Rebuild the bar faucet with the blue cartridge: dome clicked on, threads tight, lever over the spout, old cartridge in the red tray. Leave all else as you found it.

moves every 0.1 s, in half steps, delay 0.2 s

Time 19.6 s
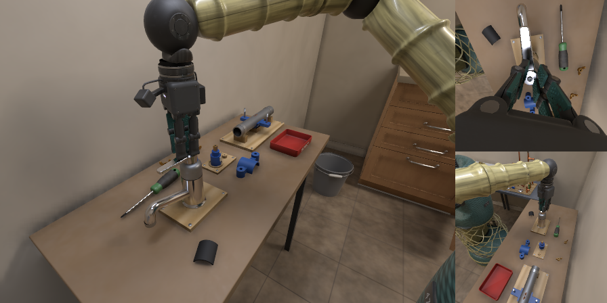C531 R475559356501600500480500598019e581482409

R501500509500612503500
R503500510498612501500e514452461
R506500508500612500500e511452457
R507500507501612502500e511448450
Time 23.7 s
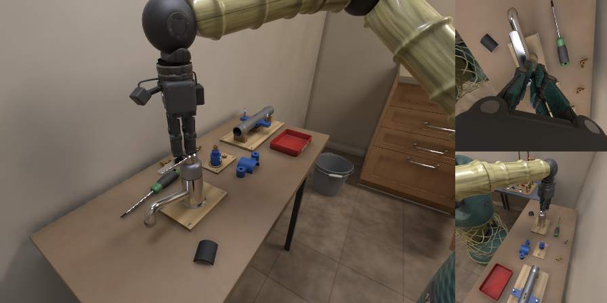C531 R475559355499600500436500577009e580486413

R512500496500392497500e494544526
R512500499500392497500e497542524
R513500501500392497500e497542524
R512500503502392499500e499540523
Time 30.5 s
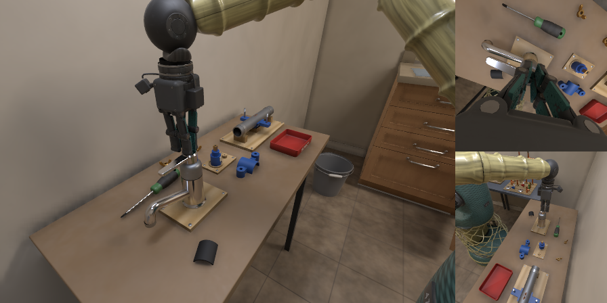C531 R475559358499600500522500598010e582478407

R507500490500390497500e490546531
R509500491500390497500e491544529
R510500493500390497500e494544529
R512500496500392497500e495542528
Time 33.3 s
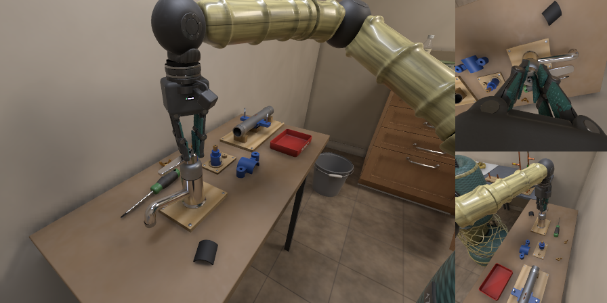C531 R479559355500600500403500477019e579500421

R490500500500608500500e503460476
R490500503501608502500e505460477
R492498506501608502500e507458475
R493500507500608503500e509458474
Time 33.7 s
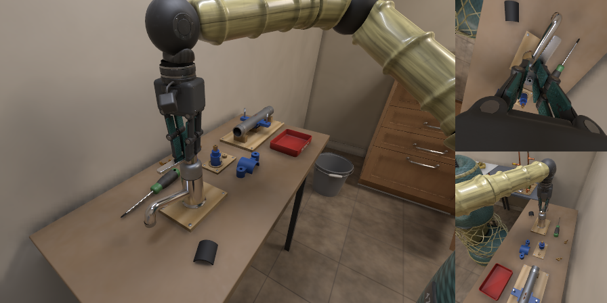C531 R477559355500600500417500556019e579491415

R495500506498608501500e510458473
R497500510498608501500e509456471
R498500511501612502500e511454467
R501500509501614502500e512452465
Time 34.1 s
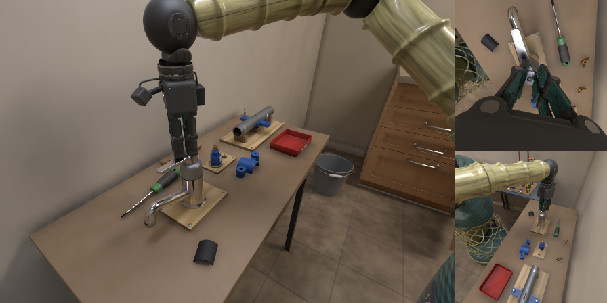C531 R475559357500600499485501599019e581481409

R503500508500612500500e512452462
R506500508498612501500e513450459
R507500507500614503500e513448453
R507500507501614502500e512446447
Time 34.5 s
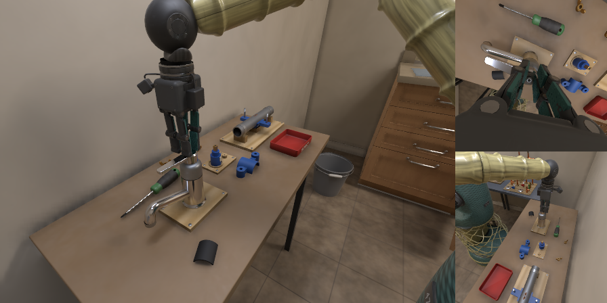C531 R476559359500600500573500568019e584471401

R510500503500612500500e510446441
R510500500500612500500e509446434
R510500497501614502500e508446428
R509500496501614502500e503448422
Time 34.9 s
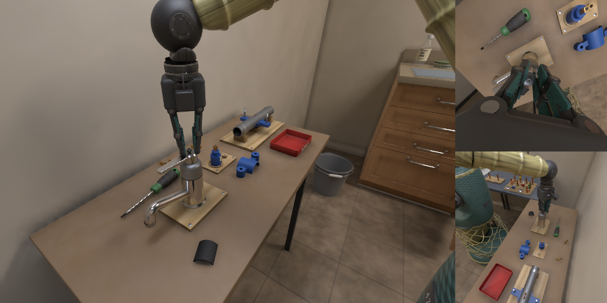C531 R478559359500600500599500488019e586459388

R509500496500614500500e500448414
R508500494500612500500e497452406
R506500491501612502500e493456401
R503500493501580502500
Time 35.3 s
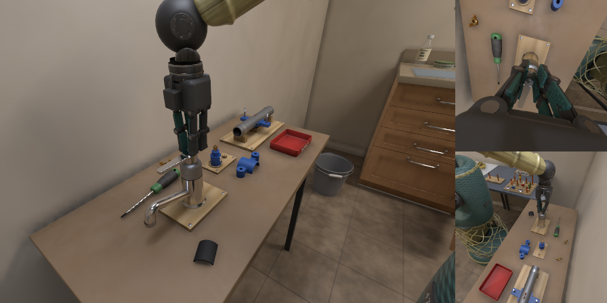C531 R480559359500600500564499423019e587448370

R500500497500532500500
hold
hold
hold
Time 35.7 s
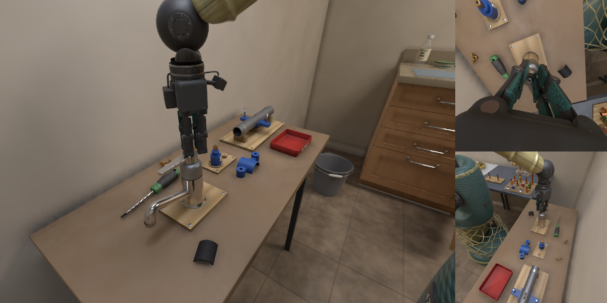C531 R480560358500600500533500406019e586444360

hold
hold
R499502498
hold
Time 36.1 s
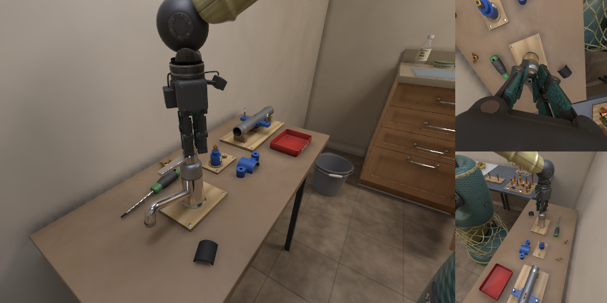C531 R480559358500600500533500406019e586444361

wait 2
R499500498500500500491
R499500498500500500491
R500502500500500500482
R500502500
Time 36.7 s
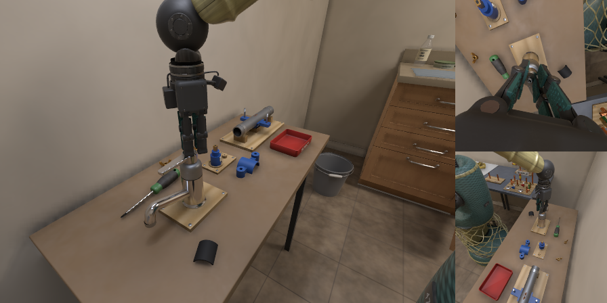C531 R480559358500600500533500406013e586444360

hold
hold
R498502501500476500500
R496502505500432500500e507524564
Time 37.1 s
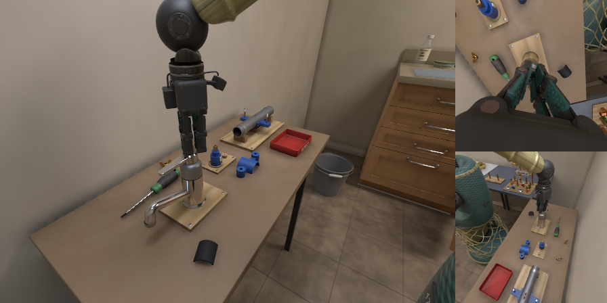C531 R480560357500600500533500406009e586444360

R495502506500402500500e508540593
R492502506499392498500e504548595
R491502504499390498500e500552589
R491502501499390498500e498552583
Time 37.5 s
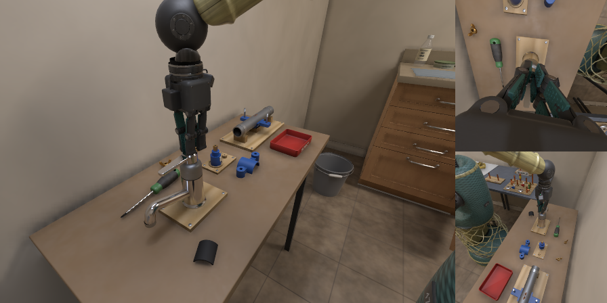C531 R479559359500600500583500444009e587451376

R490502500500390500500e493554576
R490502497500390500500e491556570
R491502494499390498500e489558564
R491502491499390498500e488556555
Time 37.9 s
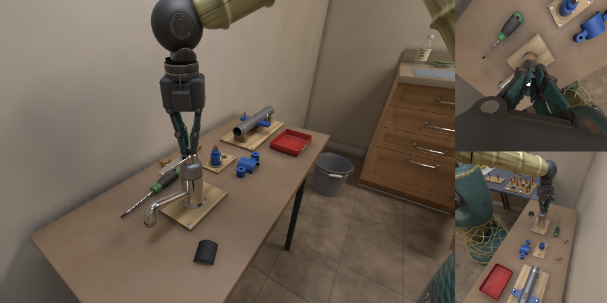C531 R477559359500600501597500524009e586462393

R493502490499390498500e487554551
R495502489499390498500e487552547
R496502488499390498500e487552544
R499502488499390498500e489550540
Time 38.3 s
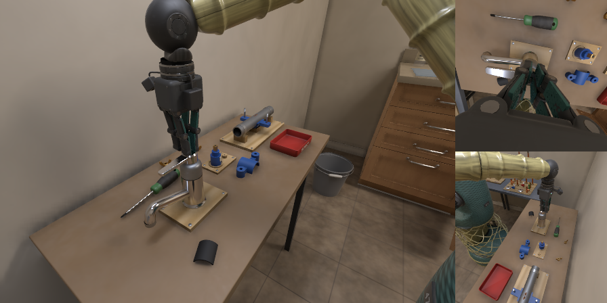C531 R475559358500600500538500592009e583474403

R501502487499392498500e488548535
R503502488499392498500e490548534
R506502488499390498500e492548533
R507502490499390498500e492546530
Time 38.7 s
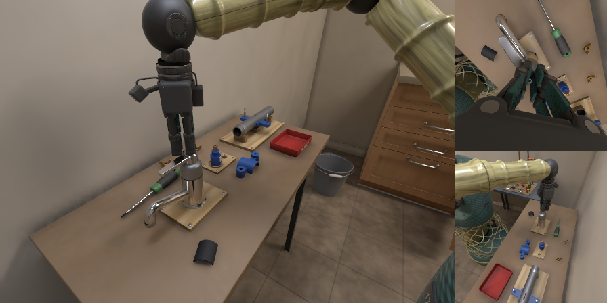C531 R475559356500600500458500591009e580484411

R507502493500416500500e495536521
R504502495500460500500
hold
hold
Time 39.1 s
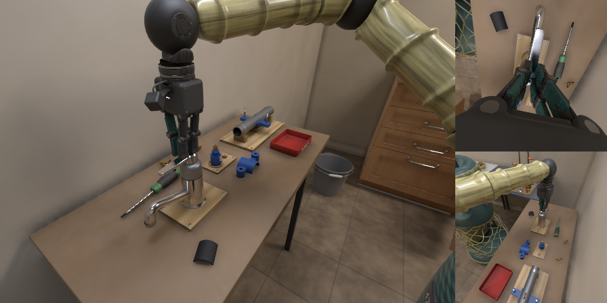C531 R476559355499600500421500561009e579491415

R500500500500500500500
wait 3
R499500498500500500538
hold
hold
